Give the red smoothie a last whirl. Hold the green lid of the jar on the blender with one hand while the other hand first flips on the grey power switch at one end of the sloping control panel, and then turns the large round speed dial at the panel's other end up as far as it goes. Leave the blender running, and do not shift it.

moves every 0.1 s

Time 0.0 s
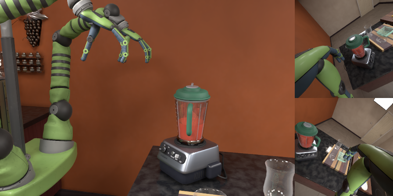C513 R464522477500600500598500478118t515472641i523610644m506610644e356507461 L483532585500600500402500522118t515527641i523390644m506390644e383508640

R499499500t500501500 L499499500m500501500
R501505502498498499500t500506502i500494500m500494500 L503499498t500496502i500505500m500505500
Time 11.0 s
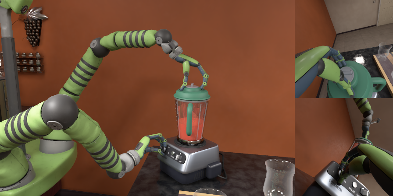C513 R517627537578538550519410538024t514520646i524559643m506560643e437559445 L548558544506596474400504492073t516504644i523417644m507416642e439519611

R500499500560529538500
R500499500560529538500m500494498
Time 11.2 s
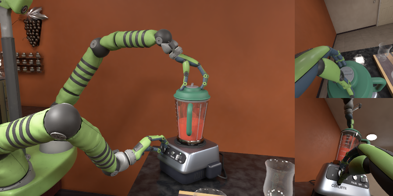C513 R517627537578538551546411495024t514521646i524559643m506560643e439566443 L548558544506596474400504492073t516504644i523417644m507416642e439519611

R500499500560529538500
R500500500560529538500e512548493
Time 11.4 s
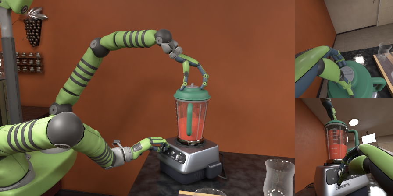C513 R517627537578538551559430461024t514521646i524559643m506560643e441572442 L548558544506596474400504493073t516504644i523417644m507416642e439519611

R500500500560529538500t505526500
R500500500559529538500
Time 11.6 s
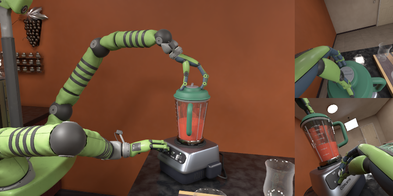C513 R517627537578537551563459434024t514521647i524559643m506560643e442580441 L548558544506596474400504493073t516504644i523417644m507416642e439519611

R500500500558529538500e508553496
R500500500556528537500
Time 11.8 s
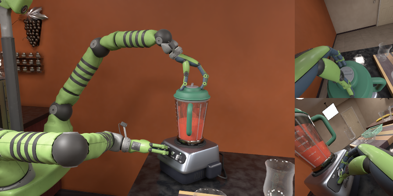C513 R517627537578537551556495417024t515521647i524559643m506560643e444587440 L548558544506596474400504492073t516504644i523417644m507416642e439519611

R500501500553526535500
R500501500549524532500e504551502
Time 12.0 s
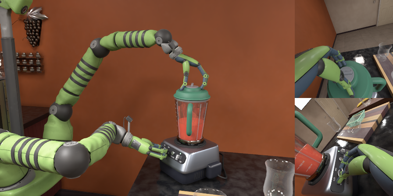C513 R517627537578537551542530414024t515521647i524559644m506560643e445595440 L548558544506596474400504493073t516504644i523417644m507416642e439519610

R500501500543521528500
R500501500537518524500
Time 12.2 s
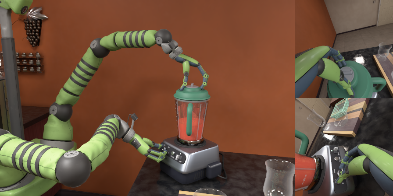C513 R517627537578537551525556421024t515521647i524560644m506560643e445602440 L548558544506596474400504492073t516504644i523417644m507416642e439519610

R500501500530515519500
R500501500523512515500e500528504
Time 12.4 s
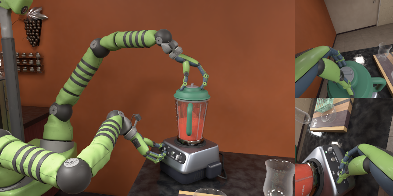C513 R517627536578537551511571431024t516521647i524560644m506560643e445608440 L548558544506596474400504492073t516504644i523417644m507416642e439519610

R500501501515508510500
hold
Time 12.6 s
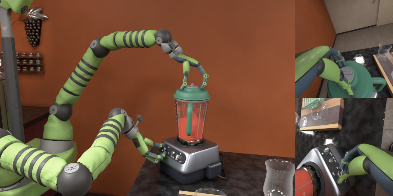C513 R517626536578537550503579438024t514521647i524559644m506561643e445611441 L548558544506596474400504492073t516504644i523417644m507416642e439519611

hold
hold
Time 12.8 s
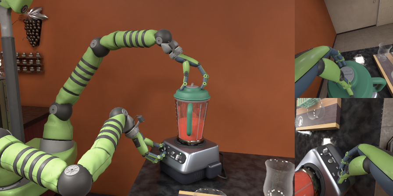C513 R517626536578537550501580440024t513521647i524559644m506561643e445612441 L548558544506596474400504492073t516504644i523417644m507416642e439518611

Rt507525498i496486494
hold
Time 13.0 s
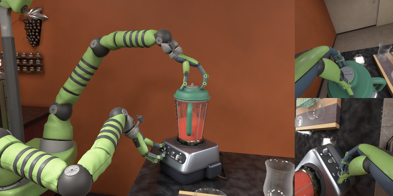C513 R517626536578537550501580440024t513521647i524559643m506561643e445612441 L548558544506596474400504492073t516504644i523417644m507416642e439518611

R499501501
hold
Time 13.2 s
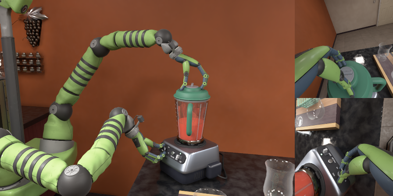C513 R517626536578537550501580440024t514522646i523560643m506561643e445612441 L548558544506596474400504492073t516504644i523417644m507416642e439518611

hold
hold
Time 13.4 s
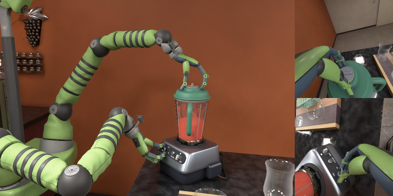C513 R517626536578537550501580440023t514522646i523560643m506561643e445612441 L548558544506596474400504492073t516504644i523417644m507416642e439518611

hold
hold
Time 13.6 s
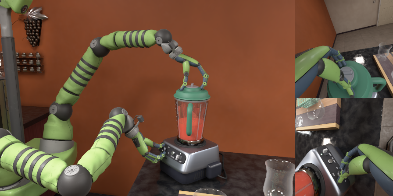C513 R517626536578537550501580440023t515522647i523560643m506561643e445612441 L548558544506596474400504492073t516504644i523417644m507416642e439518611

hold
hold
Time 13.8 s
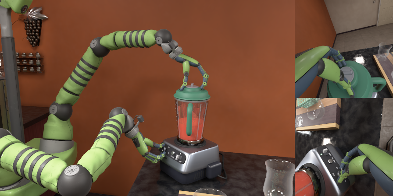C513 R517626536578537550501580440023t515522647i523560644m506561643e445612441 L548558544506596474400504492073t516504644i523417644m507416642e439518611

hold
hold
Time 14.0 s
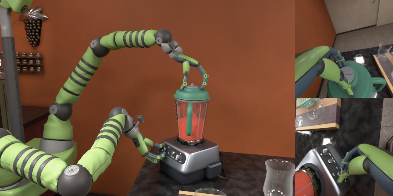C513 R517626536578537550501580440023t515522647i523560644m506561643e445612441 L548558544506596474400504492073t516504644i523417644m507416642e439518611

hold
hold
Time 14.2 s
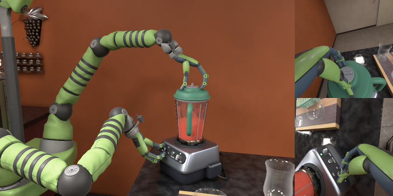C513 R517626536578537550501580440023t515522647i523560644m506561643e445612441 L548558544506596474400504492073t516504644i523417644m507416642e439518611

hold
hold
